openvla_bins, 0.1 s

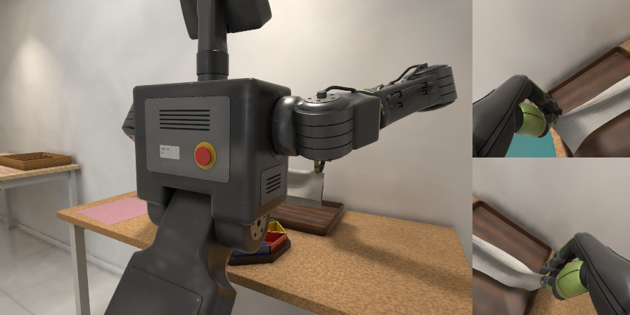R 291 39 994, -1 97 23, 51 -19 84, 0, tips 15 32 124, 23 46 124, 5 42 122, -10 43 56, -22 42 51. L 119 23 1098, 8 98 16, -53 18 -83, 0, tips 13 -44 122, 24 -49 125, 4 -53 123, -10 -43 56, -22 -42 51. Base. Camera 386, 1 -99 -14

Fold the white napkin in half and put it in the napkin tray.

127 128 128 128 128 128 0 128 128 128 128 128 128 128 128 128 128 128 128 128 128 128 128 128 128 128 128 128 0 128 128 128 128 128 128 128 128 128 128 128 128 128 128 128 128 129 128
